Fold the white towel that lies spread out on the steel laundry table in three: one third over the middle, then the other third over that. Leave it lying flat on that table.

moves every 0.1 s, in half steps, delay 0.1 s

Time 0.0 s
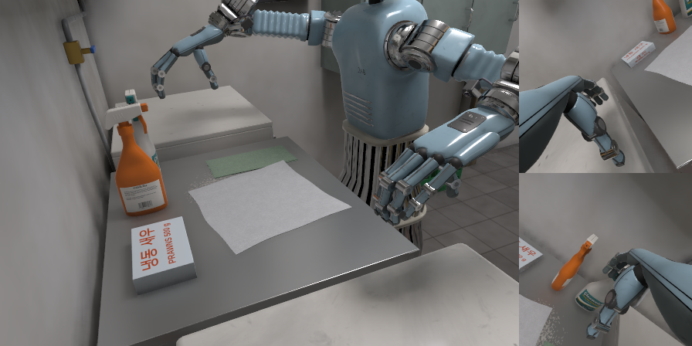C529 R450557466500600500405500468108t516523626i525655627m507655627r489656622l472656603e481528553 L556583365500600500595500532108t516477626i525345627m507345627r489344622l472344603e649566413

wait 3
R500502500e503496501 Le501494502
Re504490505 L500502500
Re503488503 Le504488505
Re503490503 Le504488505
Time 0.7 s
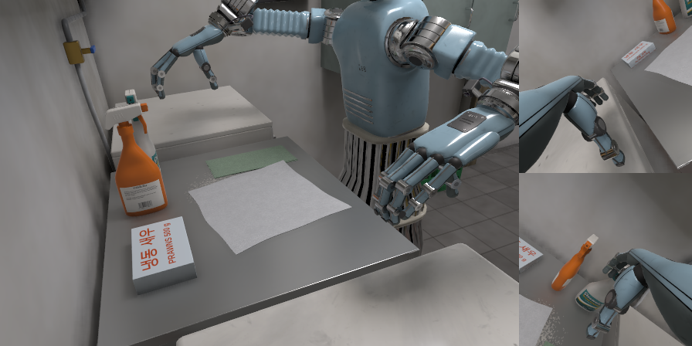C529 R450556465500600500405500468108t516523626i525655627m507655627r489656622l472656603e482526553 L556583365500600500595500532108t516477626i525345627m507345627r489344622l472344603e649565413

Re506486504 Le504484507
R501502502e506484504 L501500502e504482507
Re506484504 Le504482507
Re508484504 Le503484508
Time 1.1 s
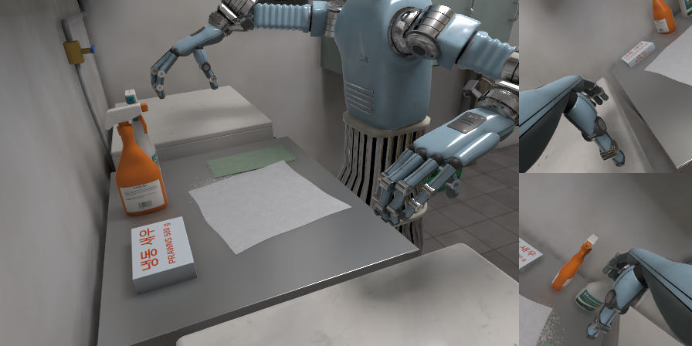C529 R450557466500600500405500468108t516523626i525655627m507655627r489656622l472656603e483523554 L556583365500600500595500532108t516477626i525345627m507345627r489344622l472344603e650562415

Re508480504 Le503480508
Re508480504 Le503480508
Re507482502 Le503482508
Re507482502 Le501482508
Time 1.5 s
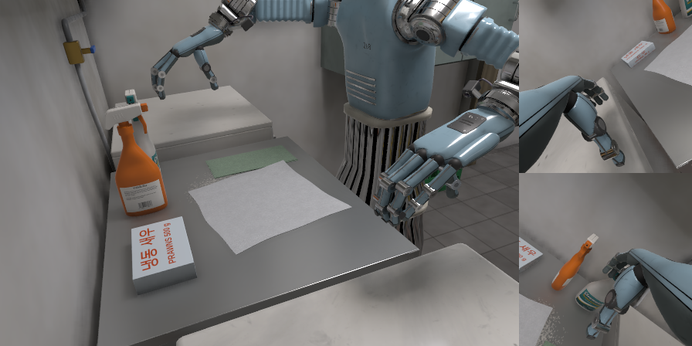C529 R450557466500600500405500468108t516523626i525655627m507655627r489656622l472656603e485518554 L556583365500600500595500532108t516477626i525345627m507345627r489344622l472344603e651557417

Re507482502 Le501480508
R500498500e507482502 Le501480508
Re507482502 Le499480509
Re507480502 Le499478509
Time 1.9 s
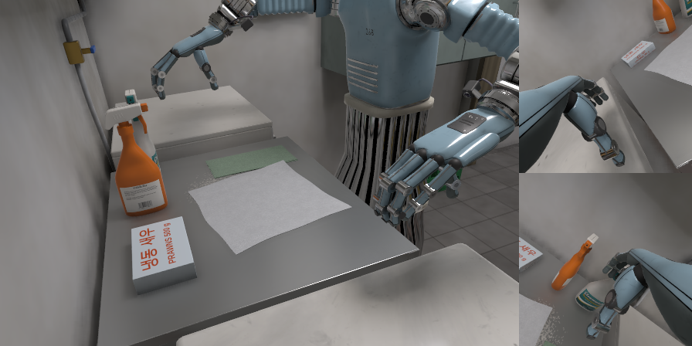C529 R450557466500600500405500468108t516523626i525655627m507655627r489656622l472656603e486514555 L556583365500600500595500532108t516477626i525345627m507345627r489344622l472344603e651552418

R501498502e507480502 Le499478509
Re507482502 L501498502e499480509
Re506482500 Le497480510
Re506484500 Le496484508
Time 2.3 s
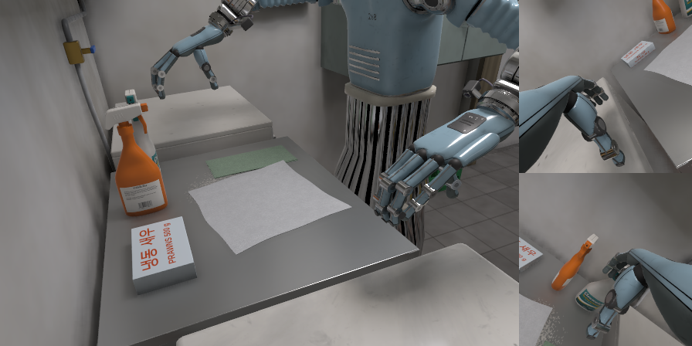C529 R450557466500600500405500468108t516523626i525655627m507655627r489656622l472656603e488510555 L556583365500600500595500532108t516477626i525345627m507345627r489344622l472344603e651548420

Re504488501 Le498488507
hold
Re502494499 Le501492502
R500496500
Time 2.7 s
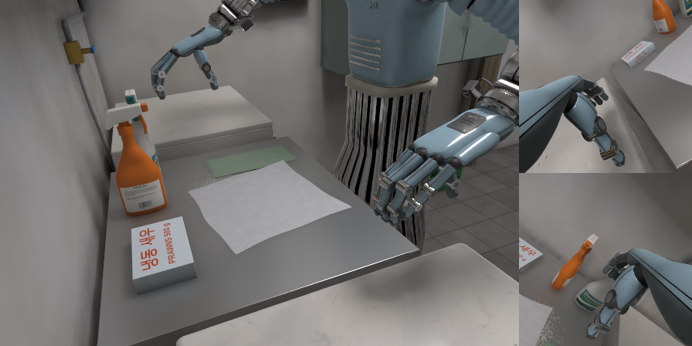C529 R450557466500600500405500468108t516523626i525655627m507655627r489656622l472656603e488508555 L556583365500600500595500532108t516477626i525345627m507345627r489344622l472344603e650546421

hold
hold
R501498502 L500496500
hold
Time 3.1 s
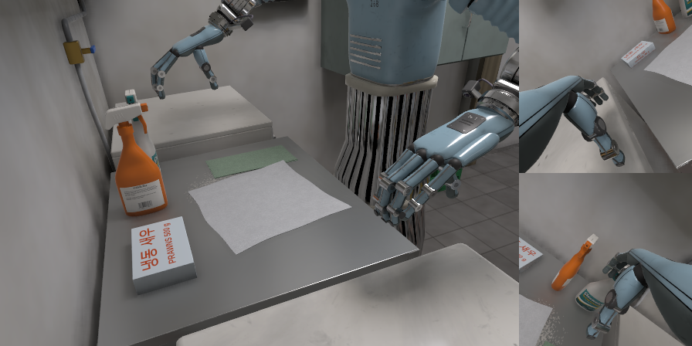C529 R450557466500600500405500468108t516523626i525655627m507655627r489656622l472656603e488508555 L556583365500600500595500532108t516477626i525345627m507345627r489344622l472344603e650545421

hold
R500500500e499488498
Re498458494
R500498500e498434494
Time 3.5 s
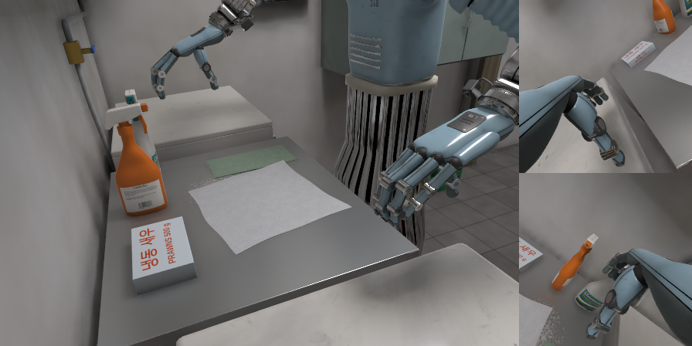C529 R450557466500600500405500468108t516523626i525655627m507655627r489656622l472656603e488504554 L556583365500600500595500532108t516477626i525345627m507345627r489344622l472344603e650545421

Re501428489
Re504428488
Re508428480 Le500498500
Re511432477
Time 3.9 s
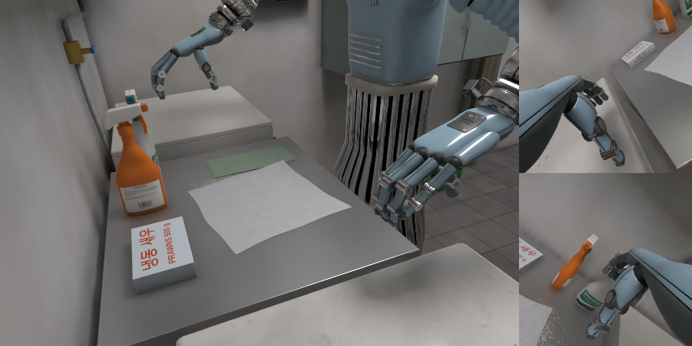C529 R450557466500600500405500468108t516523626i525655627m507655627r489656622l472656603e489488551 L556583365500600500595500532108t516477626i525345627m507345627r489344622l472344603e650545421

Rt500501500i500499500m500499500r500499500l500499501e516432471 Lt500499500i500501500m500501500r500501500l500501501
R504506505492506490500t500508502i500488500m500488500r500488500l501493503e512452485 L498500507t500492502i500512500m500512500r500512500l500507503
R508518512483518474500t500510502i500488500l500491503 L495500516t500490502i500512500l500509503
R515526518474528460500t500510500i500488500m500488500r500488500l500488501 L491498524t500490500i500512500m500512500r500512500l500513501
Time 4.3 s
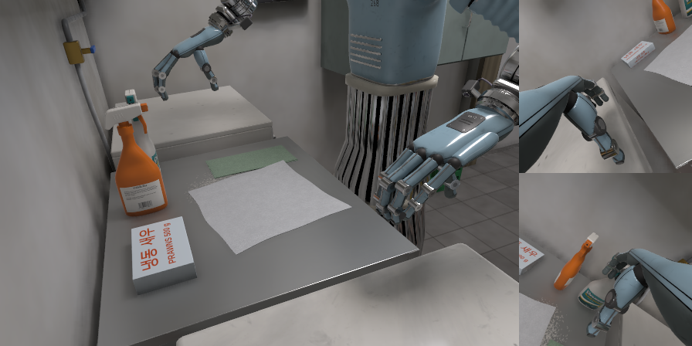C529 R452559466509599493404507474099t516529628i525645627m506645627r489646622l473648607e491479549 L556583367500600500595500532099t516471628i525355627m506355627r489354622l473352607e651545422

R520532521465536448500t500512500i500488500m500488500r500488500l500489499 L489500531t500488500i500512500m500512500r500512500l500511499
R525532517462542443500t500510500i500488500m500488500r500488500l500489499 L488502534t500490500i500512500m500512500r500512500l500511499
R528528514462546443500t500508499i500488500m500488500r500488500l500489500 L487502536t500492499i500512500m500512500r500512500l500511500
R529522511464546445500t500506499i500495500m500495500r500495500l500495500 L485502537500498500500t500494499i500505500m500505500r500505500l500505500
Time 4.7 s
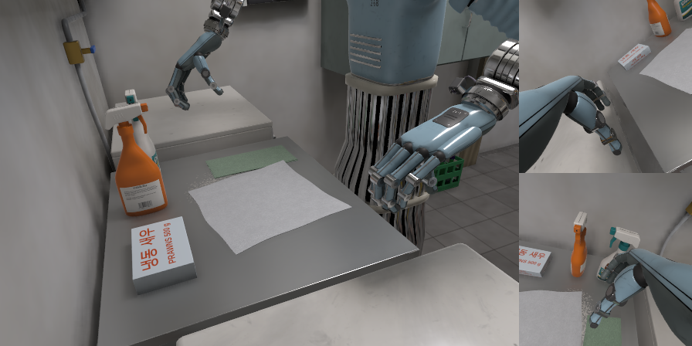C529 R457564468537586465407537494076t516540628i525632627m506632627r489633622l473635606e490485556 L554583373500600500595500532076t516460628i525368627m506368627r489367622l473365606e651546423

R530516509464546445500t500505499i500495500m500495500r500495500l500495500 L486502539t500495500i500505500m500505500r500505500l500505500
R530514507466548444500t500510500m500496500 L485502543t500490500m500504500r500504500
R530512507468548443500t500501500i500498500m500499500r500497500 L484504546t500500499i500501500m500501500r500503500
R530510502468548443500t500505501i500494500m500496500 L483504544t500496500i500505500m500503500
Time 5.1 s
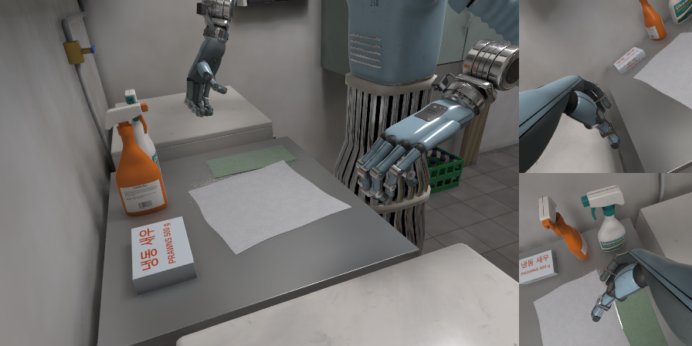C529 R464566468547553429432573509061t516548628i525626627m506626627r489627622l473629606e489493566 L550584381500600500594500533061t516452628i525374627m506374627r489374622l473372606e652549426

R530508500470548443500t500502500i500498500m500499500 L481506544t500495500i500501500m500501500
R528508501471548440500t500508500i500496500m500497500 L482506546t500495500
R530510500471548440500t500503499i500502500m500501500e510538537 L484506546t500499500i500501500
R530512500472548442500t500501500i500499500m500499500e510534537 L484508546500498500500t500495500i500504500m500502500
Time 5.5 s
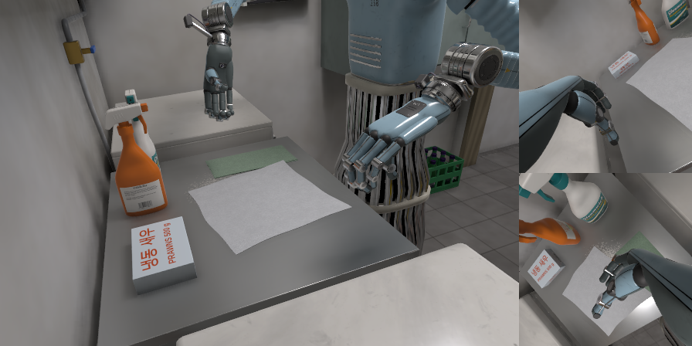C529 R471567467527511404481598506053t516554628i525622627m506624627r489626622l473628606e491504576 L546586392500600500594500533056t516448628i525376627m506375627r489374622l473372606e650553430

R532512500474548441500i500503500m500501500e512538536 L484510546t500499500i500499500m500499500
R534518499473546439500i500502500e516548535 L483512544i500498500m500499500
R535518497473546439500e519552531 L483510542m500499500
R540524499475546439500t500501500e521554531 L486512541
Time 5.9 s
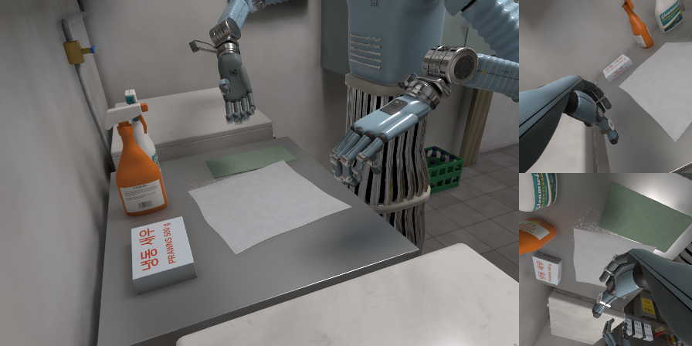C529 R475568466495488401520597487055t516553628i525624627m506624627r489626622l473628606e493510582 L543588401500600499594500534054t516446628i525376627m506375627r489374622l473372606e649558434

R542524498475546439500e522554528 L486512541
R546524497472544438500e525556525 L486514539500498500500
R549524494472544438500e529560522 L487514536
R549524494473544439500e532566519 L488516534
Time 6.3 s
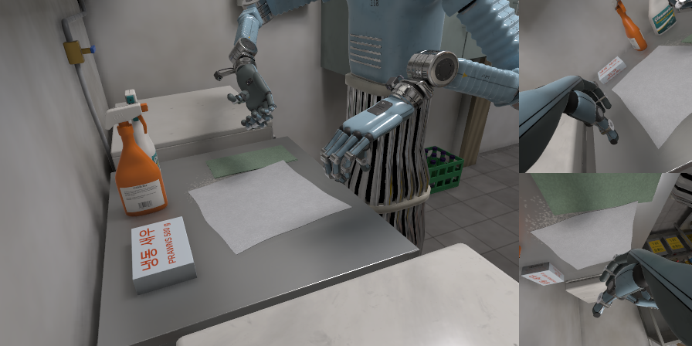C529 R483574466448483416554569452055t516553628i525625627m506624627r489626622l473628606e499525589 L539591410500600499594500535055t516447628i525376627m506375627r489374622l473372606e645563440

R551520493473544439500 L489518531
R547516495472544438500 L489518529
R539512495472544438500 L490516527500498500500
R531512498475544439500 L491518524
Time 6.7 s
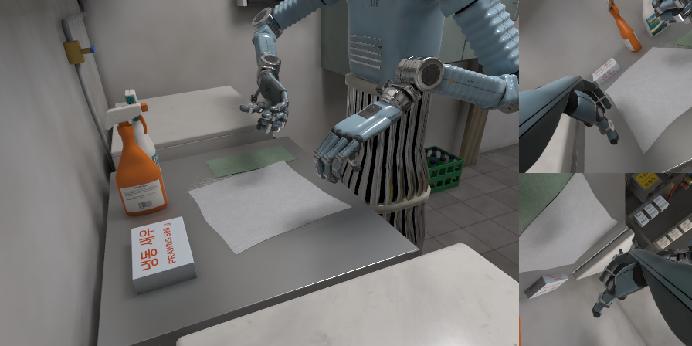C529 R491579466419501442556529422055t516553628i525625627m506624627r489626622l473628606e508541592 L537595417500600499593500536055t516447628i525376627m506375627r489374622l473372606e643567446

R525510498475546439500 L493520522
R519514500475546439500 L494520519
R514518504477546438500 L493518517
R508520506479546438500e556558485 L494518515501498502500
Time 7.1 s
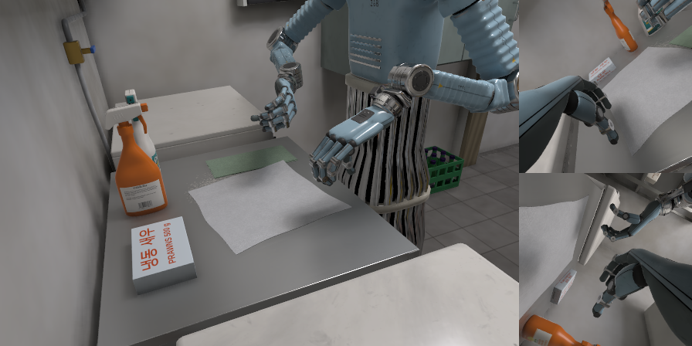C529 R495583467411530467534495406055t516553628i525625627m506624627r489626622l473628606e518553592 L535599421500600499593500536055t516447628i525376627m506375627r489374622l473372606e642569449

R504526507479546438500e555554481 L496520512
R505530509479548439500e562554477 L498520511
R506534511481548439500 L497518510
R506538511483548438500 L498518507
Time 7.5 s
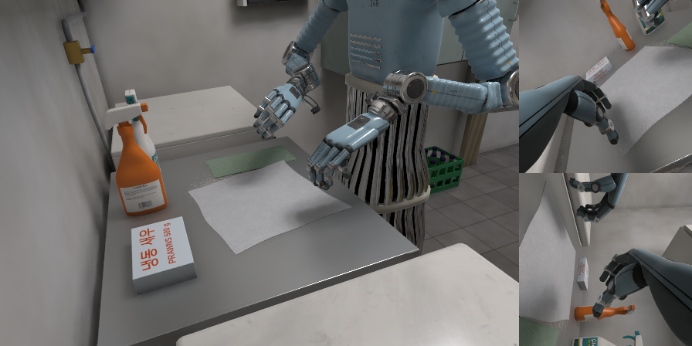C529 R497592471430571492484473405055t516553628i525625627m506624627r489626622l473628606e534568586 L534604423500600500593501537055t516447628i525376627m506375627r489374622l473372606e642571454

R508544512483548438500 L498518507
R510546511484548440500 L499518504
R515544512487548443500 L499516503500498500500
R517540511491546448500 L499514503
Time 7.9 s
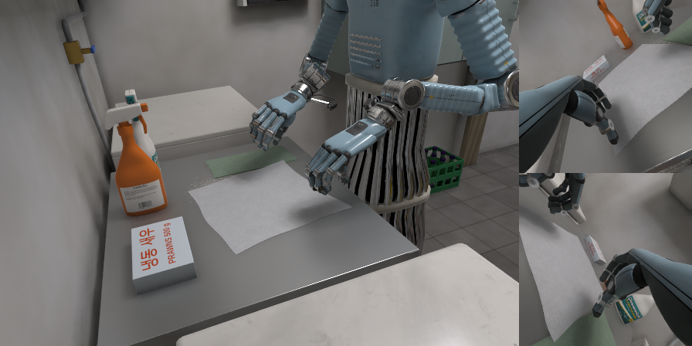C529 R501603474469595501440481422055t516553628i525625627m506624627r489626622l473628606e548577578 L534608424500600500593500537055t516447628i525376627m506375627r489374622l473372606e641571457

R518536509491540456500 L499512503
R515528507495532466500e533514468 L501512502
R513522506495524474500 L501510502
R510514503496516482500 L500506500
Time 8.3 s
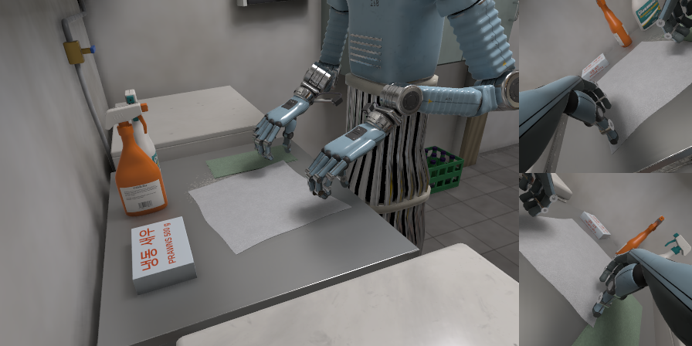C529 R506610476497600500419497441055t516553628i525625627m506624627r489626622l473628606e557580570 L534610425500600500593500538055t516447628i525376627m506375627r489374622l473372606e641571458

L500502500
hold
hold
hold
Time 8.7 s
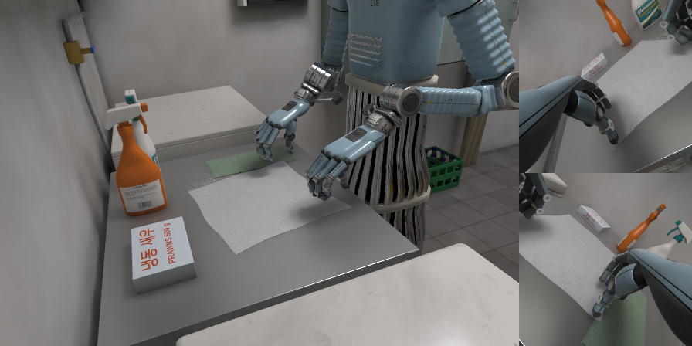C529 R507611476500600499417500444055t516553628i525625627m506624627r489626622l473628606e558581569 L534611425500600500593500538055t516447628i525376627m506375627r489374622l473372606e641571458

R500502500 L500502500
R498514501 L500516500
R498528501 L500528500
R498532501 L502532499
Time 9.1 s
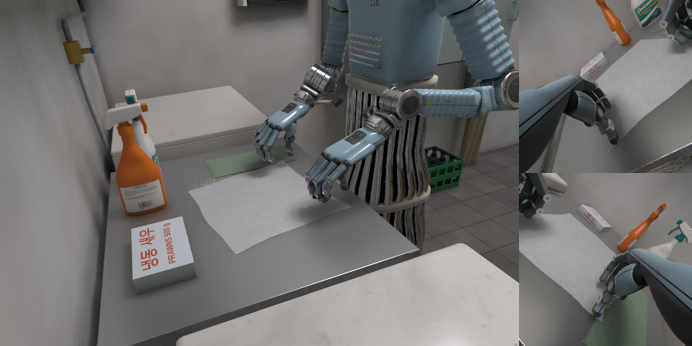C529 R506614476500600500417500444055t516553628i525625627m506624627r489626622l473628606e559581570 L534614425500600500593500538055t516447628i525376627m506375627r489374622l473372606e641572458

R501530502 L502530499
R501524502 L502526499
R500518500 L500518500
L498508501
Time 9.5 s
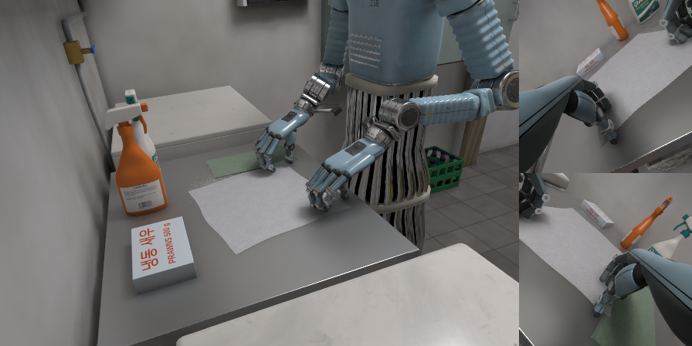C529 R506619476500600499418499443054t516553628i525624627m506624627r489626622l473628606e560581570 L534619424499600499593501538054t516447628i525376627m506375627r489374622l473372606e641572459

hold
R500504500 L501506502
Li500499501
Rt500504499i500495500m500495500r500495500l500495500 Lt500495500i500505501m500505501r500505500l500505500
R497504499 L498506501i500505500m500505500
R495504498t500504499i500495500m500495500r500495500l500495500 L496504499i500505500m500505500r500505500l500505500
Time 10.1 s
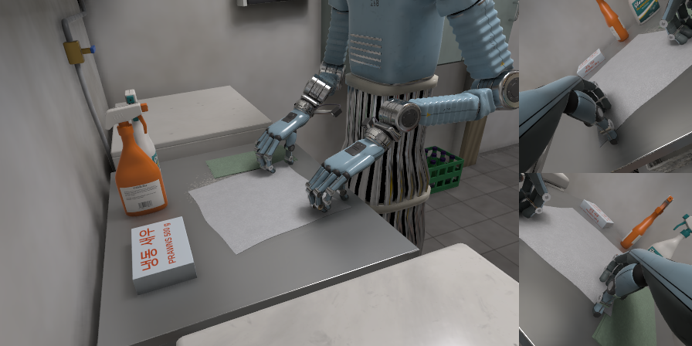C529 R506619476499600499417499444050t516555628i525622627m506622627r489623622l473625606e560581570 L534619425499600499593502538050t516445628i525378627m506378627r489377622l473375606e641572459

R495502498t500505499i500495500m500495500r500495500l500495500 L495504498t500496499i500505500m500505500r500505500l500505500
R495502498t500505500i500495501m500495501r500495500l500495500 L495504498i500505500m500505500r500505500l500505500
R495502498t500505499i500495500m500495500r500495500l500495500 L495504498t500496499i500505500m500505500r500505500l500505500
R495502498t500505499i500495500m500495500r500495500l500495500 L497504497t500495499i500505500m500505500r500505500l500505500
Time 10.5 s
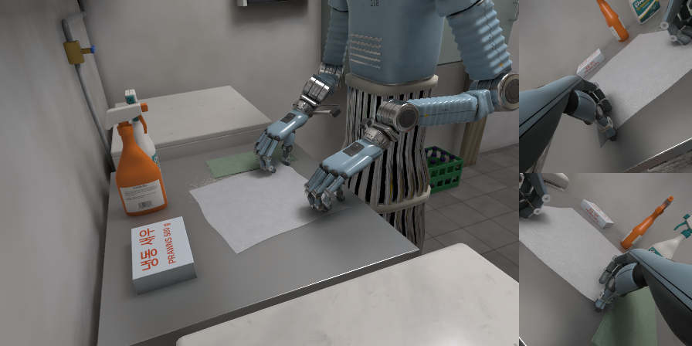C529 R505619475499600499418499443037t516562627i525616627m506616627r489617622l473619606e559581569 L532619424499600499593501538039t516439627i525384627m506384627r489383622l473381606e640572459

R495504498t500504499i500495500m500495500r500495500l500495500 L497504497t500495499i500505500m500505500r500505500l500505500
R494502496t500505502i500495501m500495501r500495500l500495500 L495504498t500495500i500505501m500505501r500505500l500505500
R495502498t500505500i500495501m500495501r500495500l500495500 L495504498t500495502i500505501m500505501r500505500l500505500
R495504498t500506499i500495500m500495500r500495500l500495500 L495504498t500495500i500505501m500505501r500505500l500505500
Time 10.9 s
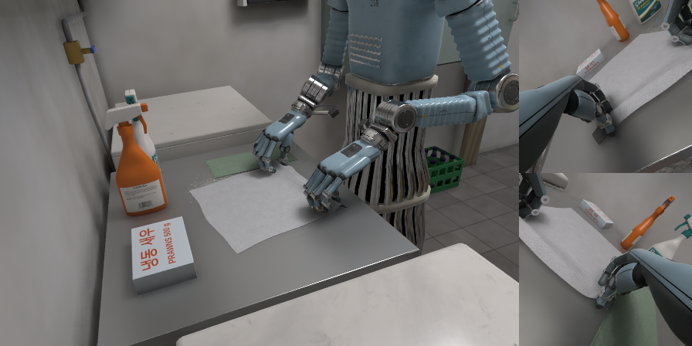C529 R504619474500600499417499443026t517568627i525611627m506610627r489611622l472613606e558581569 L531619423499600500593501538028t516434626i525389627m506389627r489389622l473387606e639573458

R495504498i500495500m500495500r500495500l500495500 L497504499t500495499i500505500m500505500r500505500l500505500
R495504498i500495500m500495500r500495500l500495500 L497504499t500496498i500505500m500505500r500505500l500505500
R497502497i500495500m500495500r500495500l500495500 L495504498i500505500m500505500r500505500l500505500
R497502497502500499500i500495500m500495500r500495500l500495500 L495504498i500504501m500505500r500505500l500505500
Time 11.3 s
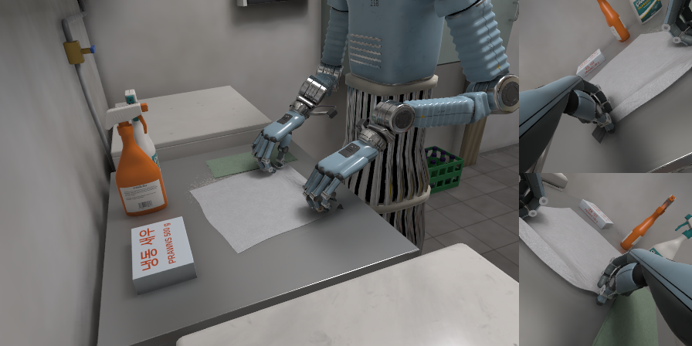C529 R503619473500600499417499443014t517574626i525605627m506604627r489605623l472607606e557581568 L530619423499600500593501538015t516427627i525396627m506395627r489395622l473393606e638573457

R495504498i500495500m500495500r500495500l500495500 L495504498i500504500m500505500r500505500l500505500
R492504496t499503499i500495500m500495500r500495500l500495500 L495504498t500498500i500505500m500505500r500505500l500505500
R492504496t500506500i500495500m500495500r500495500l500495500 L495504498t500495500i500505500m500505500r500505500l500504500
R493504498i500495500m500495500r500495500l500495500 L494504496i500504500m500505500r500505500l500504500
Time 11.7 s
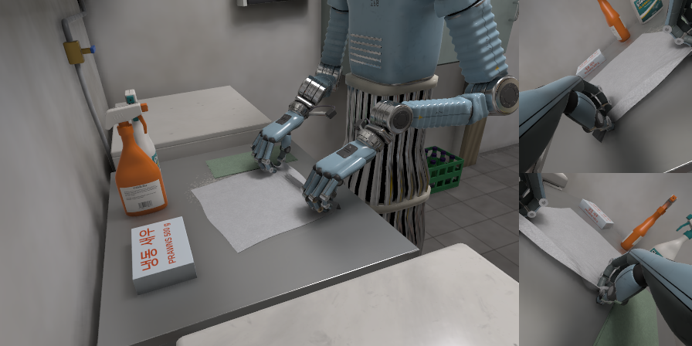C529 R502619472500600500418500443008t516574626i525599627m506598627r489599623l472600606e556581566 L529619423499600500593501538007t516426626i525401627m506402627r489402622l473400606e636574457

R495504498i500495500m500495500r500495500l500495500 L494504496t500498500i500505500m500505500r500505500l500504500
R494504496t500503499i500495500m500495500r500495500l500496500 L495504498t500501500i500505500m500505500r500505500l500504500
R495504498i500494500m500495500 Lt500498499i500505500m500505500l500504500
Rt500507498i499498499m500499499 Lt500493498i499502499m500501499
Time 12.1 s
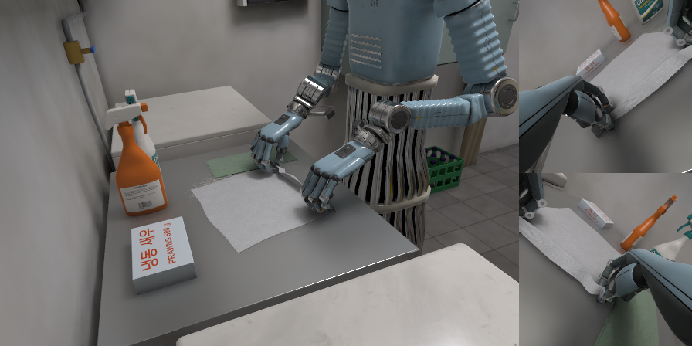C529 R501619472500600500417500444001t516577627i525594627m507593628r489592623l472594606e555581566 L527619422499600500593501538001t516424627i525406628m506407628r489408622l473405606e635574456

Rt501513495i498495498m500497498 L500504500t501486496i499504499m500502499
Rt501519493i497492497m499495498 Lt501481493i498508497m500504498
Rt502519492i498490497m499494498 Lt502481493i498509497m499506498
R498494501 L499494498t501481492i498510497m499507498
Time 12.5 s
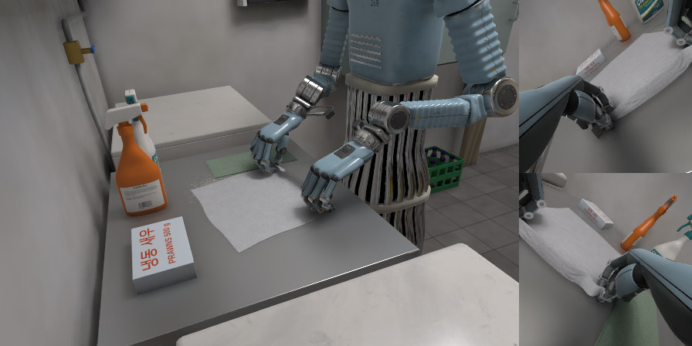C529 R501619472500600500418500443000t516578627i525594627m507594627r489591623l472593606e555581565 L527619422500600500593501538000t516423627i525407627m507406627r489409622l473407606e635574456

R496480499 L497482497
R490466495e481496494 L490466495500500500500
R484460491e475494488 L485458493
R477464487e471494483 L477460487
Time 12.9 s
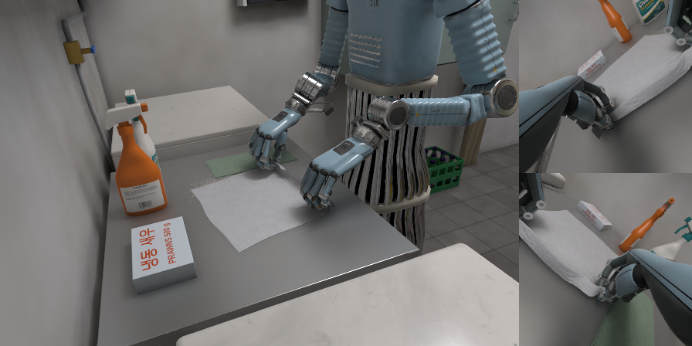C529 R499614471500600500417500444000t516579627i526594627m506594627r489591623l472593606e552580564 L526614421500600500593500538000t516423627i526408627m506406627r489409622l473407606e633575453

R468468481e457490481 L469470483
R466480482e447484486 L466480482
R467490484e454484488 L467488484
R480496490e474492492 L479494488
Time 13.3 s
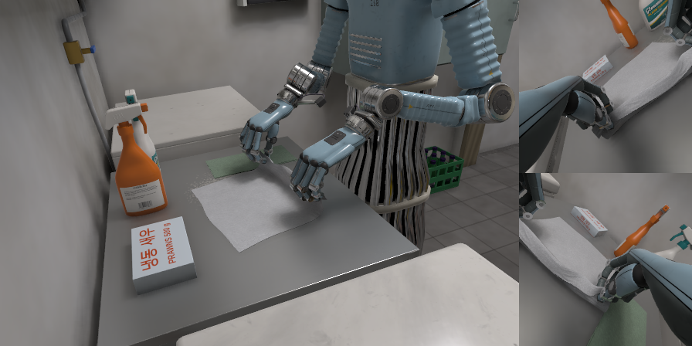C529 R493609468500600500417500444000t516579626i526594627m506594628r489591623l472593606e544578561 L520609418500600500593500538000t516423627i526408627m506406627r489409622l473407606e627576449

R492496496
L500500500
hold
hold
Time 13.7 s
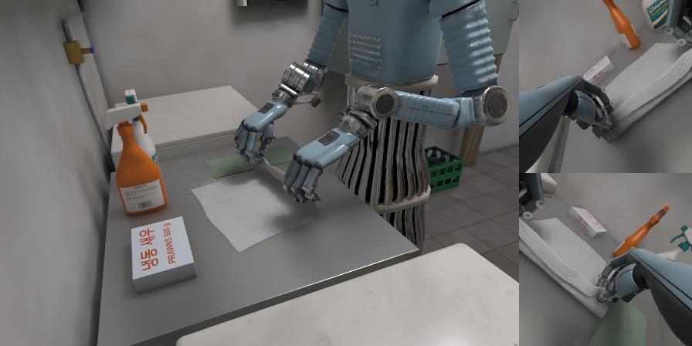C529 R490608466500600500417500443000t516579626i526594627m506594628r489591623l472593606e541577560 L517608416500600500593500538000t516423627i526408627m506406627r489409622l473407606e624576447

hold
R487502494 L487500494
R475504488 L475502488
R469508483 L467508484
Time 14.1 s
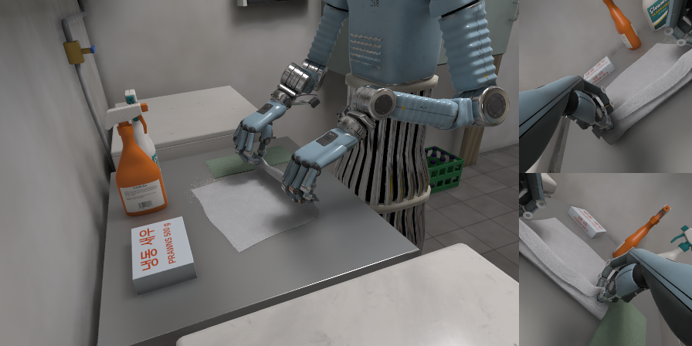C529 R488609465500600500418500443000t516579626i526594627m506594628r489591623l472593606e539576559 L515608415500600500593500538000t516423627i526408627m506406627r489409622l473407606e622577446

R471514483 L469514483
R474516486e475488489 L474516486
R480518490e467484496 L479518488
R483518493500502500500e476488498 L482518491
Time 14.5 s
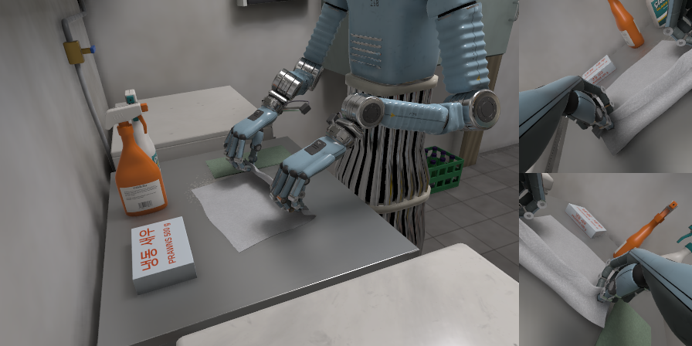C529 R482612462500600500417500443000t516579626i526594627m506594628r489591623l472593606e536575556 L509611412500600500593500538000t516423627i526408627m506406627r489409622l473407606e617577444

R490516495 L490516495
R495508498 L495508498
hold
hold
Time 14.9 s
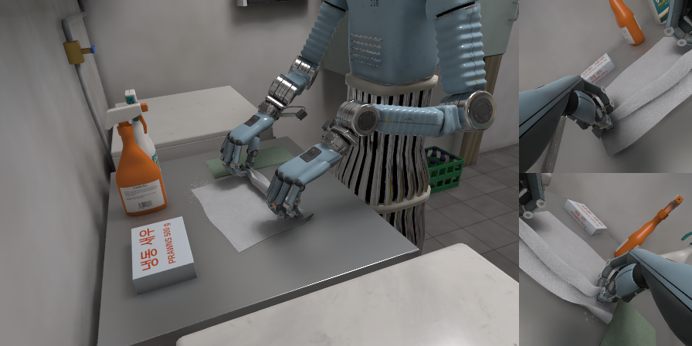C529 R480614461500600500417500444000t516579626i526594627m506594628r489591623l472593606e533573555 L507614411500600500593500538000t516423627i526408627m506406627r489409622l473407606e614578443

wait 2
R499500498t501511496i498496498m500499499r500504500l500504501 L500500500t501487495i498503499m500502499r500496501l499495501
R497500499t500495501i500512501m501513501r500516501l499516502 L497500499t500504500i501487501m501486501r500484502l499485504
Rt500480502i501526501m500525500r500530500l498526501 Lt500518501i501477502m500474501r500469500l499476501
R497498499t500474502i499523501m500522500r500525500l500522501 L497500499t500523502i499476502r500475500l500474499
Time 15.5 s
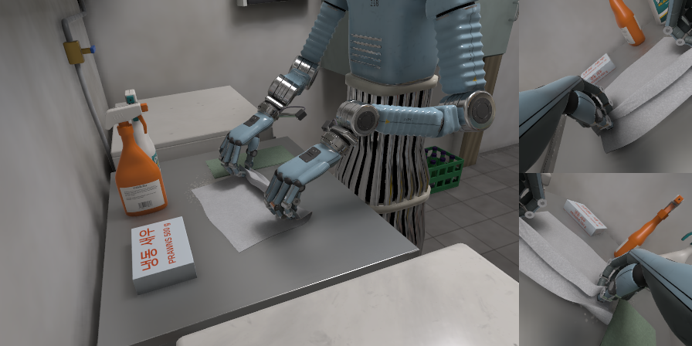C529 R480614461500600500417500444016t516574627i526606629m507607628r489608624l471609608e533573555 L507614411500600500593500538016t516426627i527395628m507392628r489392624l472392609e614578443

R497498499t500481501i499519499m500514500l501517499 Li499480500m499485500l500482498
R497500499t500489500m500509499r500508499l502511498 L497498499t500509501i499488499m500491499r500492499l501488498
R497500499t500497500 L497498499t500509500
R492498496t500499498 L492500496t500504498
